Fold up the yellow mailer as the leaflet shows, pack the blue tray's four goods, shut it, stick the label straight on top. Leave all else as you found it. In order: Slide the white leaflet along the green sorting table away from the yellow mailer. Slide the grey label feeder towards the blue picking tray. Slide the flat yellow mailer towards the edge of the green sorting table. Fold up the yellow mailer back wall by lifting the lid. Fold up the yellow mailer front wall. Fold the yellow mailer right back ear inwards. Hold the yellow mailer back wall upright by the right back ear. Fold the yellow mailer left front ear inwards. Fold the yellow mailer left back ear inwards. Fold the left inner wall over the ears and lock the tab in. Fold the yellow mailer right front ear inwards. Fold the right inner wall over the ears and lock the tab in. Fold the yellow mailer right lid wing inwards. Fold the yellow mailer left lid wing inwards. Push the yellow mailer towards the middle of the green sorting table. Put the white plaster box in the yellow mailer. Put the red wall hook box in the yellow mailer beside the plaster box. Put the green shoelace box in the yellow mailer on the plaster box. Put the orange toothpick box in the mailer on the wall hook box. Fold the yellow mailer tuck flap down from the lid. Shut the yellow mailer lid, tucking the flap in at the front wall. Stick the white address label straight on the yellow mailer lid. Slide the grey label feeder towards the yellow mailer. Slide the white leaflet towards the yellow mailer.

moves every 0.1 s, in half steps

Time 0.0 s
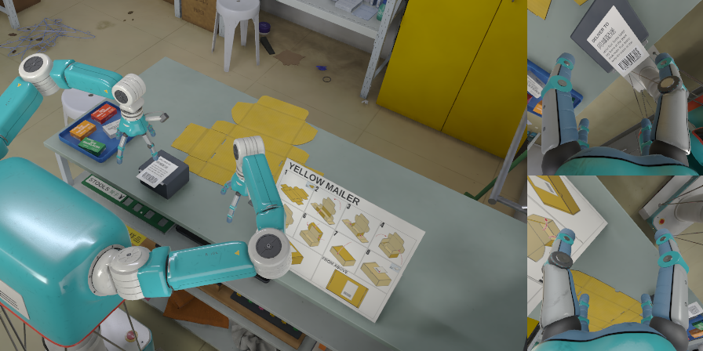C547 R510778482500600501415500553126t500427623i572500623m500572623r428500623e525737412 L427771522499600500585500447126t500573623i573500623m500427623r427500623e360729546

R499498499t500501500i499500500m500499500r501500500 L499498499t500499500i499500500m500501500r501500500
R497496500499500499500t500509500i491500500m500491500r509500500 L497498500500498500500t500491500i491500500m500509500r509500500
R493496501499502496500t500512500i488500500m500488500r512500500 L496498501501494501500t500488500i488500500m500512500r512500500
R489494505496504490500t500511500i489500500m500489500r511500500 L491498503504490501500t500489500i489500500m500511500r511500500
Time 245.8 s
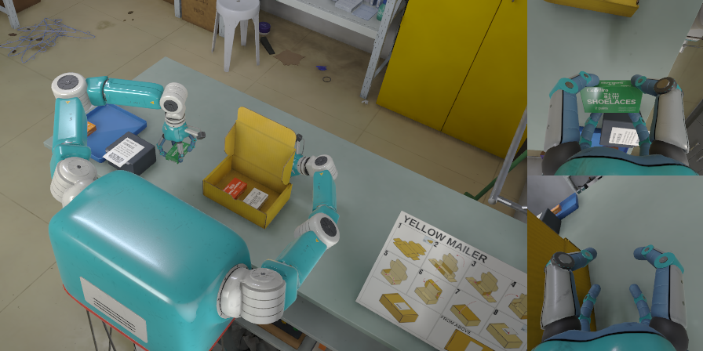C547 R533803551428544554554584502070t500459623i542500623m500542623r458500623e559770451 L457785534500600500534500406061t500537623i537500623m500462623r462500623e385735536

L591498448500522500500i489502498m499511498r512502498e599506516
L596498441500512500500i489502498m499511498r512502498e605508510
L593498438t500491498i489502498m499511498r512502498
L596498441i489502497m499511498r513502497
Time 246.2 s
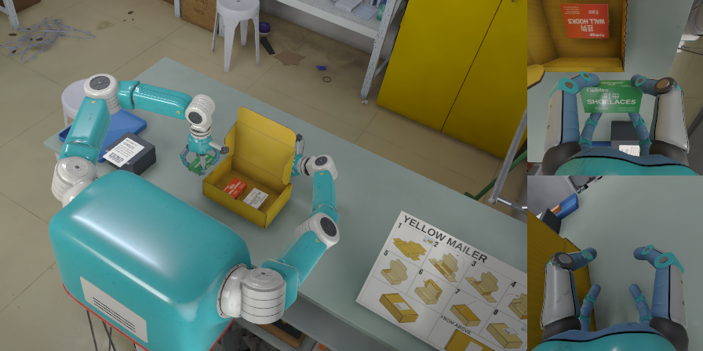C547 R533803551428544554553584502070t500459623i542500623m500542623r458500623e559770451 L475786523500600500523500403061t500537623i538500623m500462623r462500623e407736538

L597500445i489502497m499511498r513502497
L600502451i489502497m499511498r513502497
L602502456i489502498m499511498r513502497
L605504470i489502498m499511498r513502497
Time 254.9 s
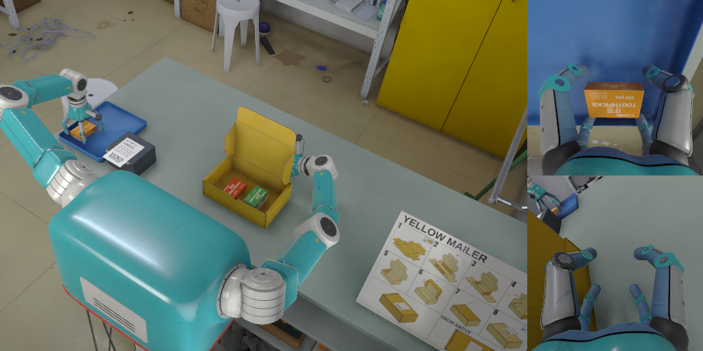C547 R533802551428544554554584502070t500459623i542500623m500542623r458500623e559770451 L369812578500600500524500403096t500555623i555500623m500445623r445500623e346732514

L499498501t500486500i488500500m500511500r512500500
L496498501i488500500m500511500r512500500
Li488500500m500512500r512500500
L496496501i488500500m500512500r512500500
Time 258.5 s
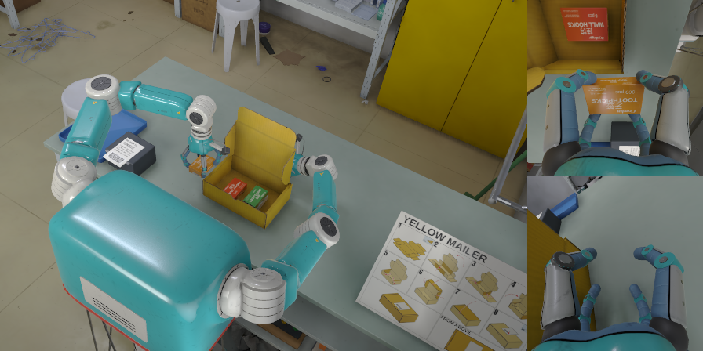C547 R533803551428544554554584502070t500459623i542500623m500542623r458500623e559770451 L478786521500600500523500403072t500545623i542500623m500460623r462500623e408737538

L595502458m502511498
L588504481m502511498
L575506505m502511498
L552506525m502511498
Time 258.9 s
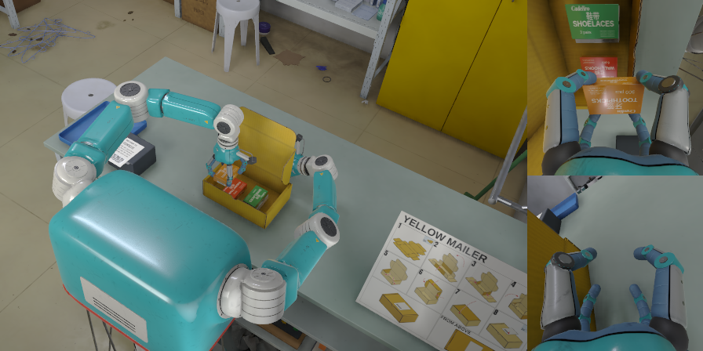C547 R533803551428544554554584502070t500459623i542500623m500542623r458500623e559770451 L497787517499600500523500403072t500545623i542500623m500460623r462500623e427738535

L531504532m502511498
L514500523m502511498
L504498507501500499500m502511498
Lm503511498
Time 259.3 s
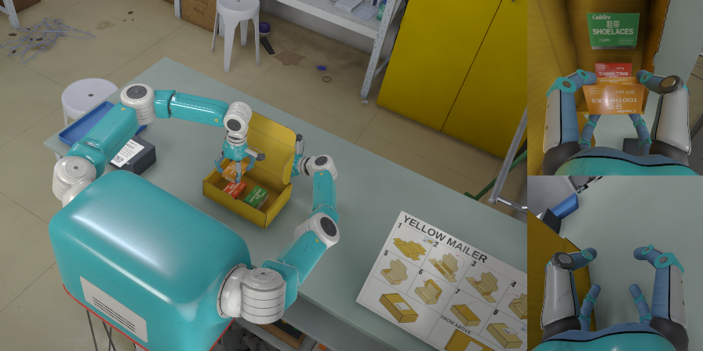C547 R533803551428544554554584502070t500459623i542500623m500542623r458500623e559770451 L502788521500600500523500403072t500545623i542500623m500460623r462500623e430738534

Lm503511498r508500499
L499498499m503511498
L499510499m503511498
L499526499m503511498
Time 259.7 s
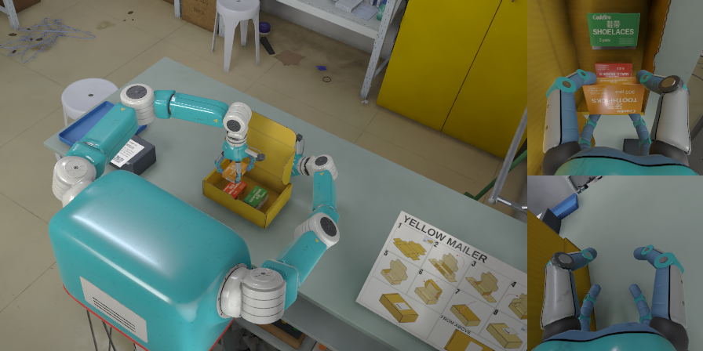C547 R533802551428544554554584502070t500459623i542500623m500542623r458500623e559770451 L502789521500600500523500403072t500545623i542500623m500460623r462500623e430739534

L499548501m503511498
L499564501m503511498
L497558503m503511498
L499542501m503511498
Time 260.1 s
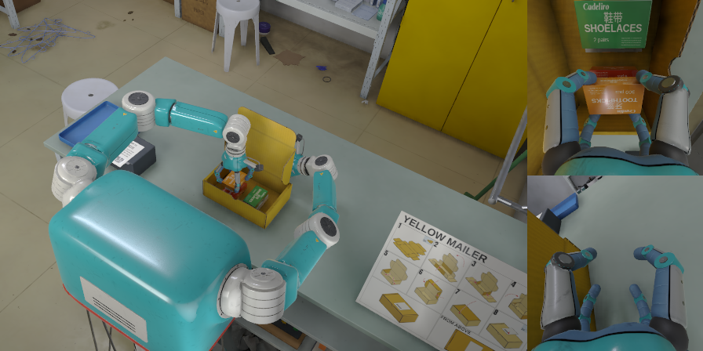C547 R533803551428544554554584502070t500459623i542500623m500542623r458500623e559770451 L501801522500600500523500403072t500545623i542500623m500460623r462500623e430745534

L500526500m503511498
L499520499t500497500i490500499m502508499r506500499
L499508499t500499500i497500500m501503500r502500500
Lt500501500i501500500m500499500r499500500
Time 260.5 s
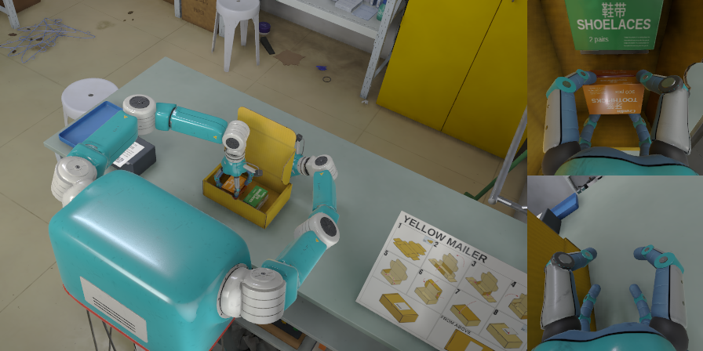C547 R533803551428544554554584502070t500459623i542500623m500542623r458500623e559770451 L501806522500600500523500403073t500546623i542500623m500459623r461500623e430748533

L500496497t500502500i502500500m500498500r498500500
Lt500503500i503500500m500497500r497500500
Lt500504500i504500500m500496500r496500500
Lt500506500i507500500m500491500r489500500
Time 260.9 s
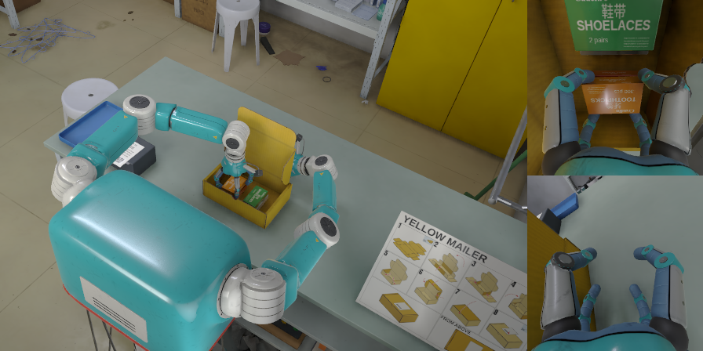C547 R533803551428544554554584502070t500459623i542500623m500542623r458500623e559770451 L501806522500600500523500403079t500549623i545500623m500456623r458500623e430748533

Lt500503500m500493500r491500500
Lt500499500i503500500
Lt500498500m500499500
hold
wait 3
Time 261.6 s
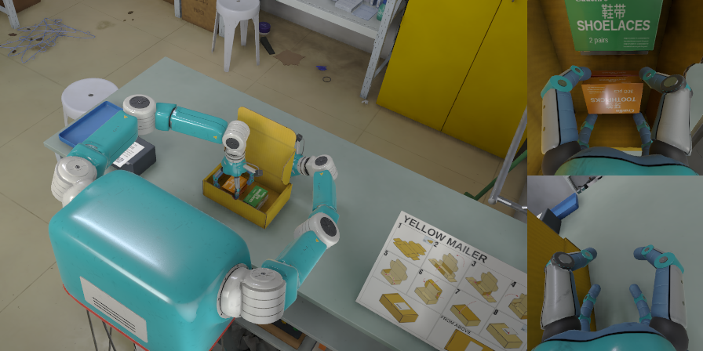C547 R533803551428544554554584502070t500459623i542500623m500542623r458500623e559770451 L501806522500600500523500403087t500550623i550500623m500450623r450500623e430748533

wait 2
L499494499
L499482499
L500466500
L500446497
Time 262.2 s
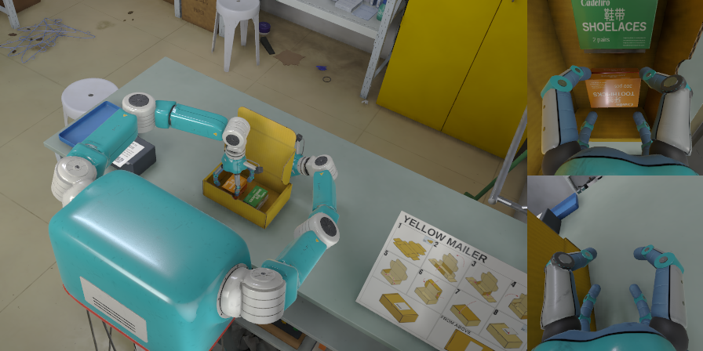C547 R533803551428544554554584502070t500459623i542500623m500542623r458500623e559770451 L501801522500600500523500403087t500550623i550500623m500450623r450500623e430746534

L497434494
L496440493
L496456496
L497476497
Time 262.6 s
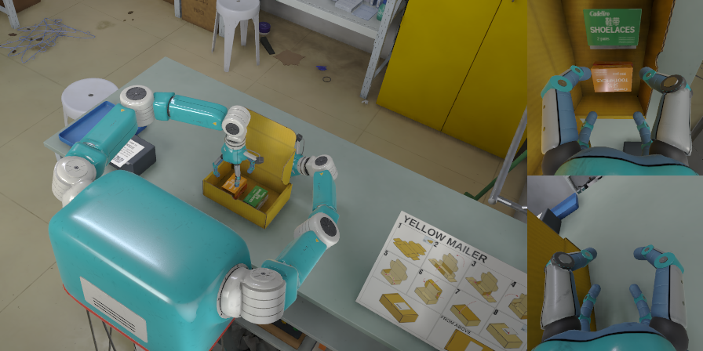C547 R533802551428544554554584502070t500459623i542500623m500542623r458500623e559770451 L501791521500600500523500403087t500550623i550500623m500450623r450500623e429740534

hold
hold
hold
L503488494500506500500t500492500i492500500m500508500r509500500
L504478490503514500500t500488500i489500500m500511500r512500500
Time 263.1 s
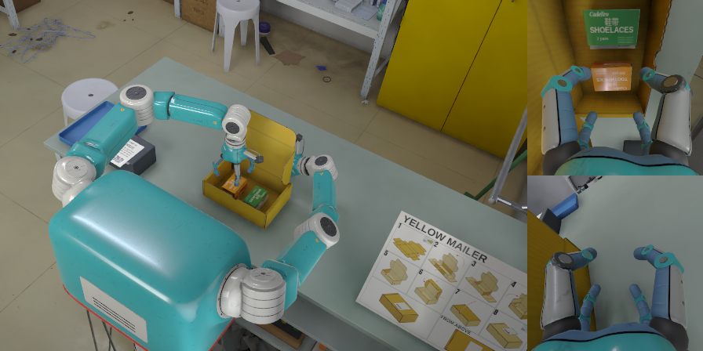C547 R533803551428544554554584502070t500459623i542500623m500542623r458500623e559770451 L501790521500600500521500402084t500549623i549500623m500451623r451500623e430739534

L506464483506526497500t500489500i488500500m500511500r512500500
L506454480506534497500t500489500i488500500m500512500r512500500
L507450479506538497500t500498500i498500500m500502500r502500500
L509450478506538497500t500495499i493500498m500508498r507500499
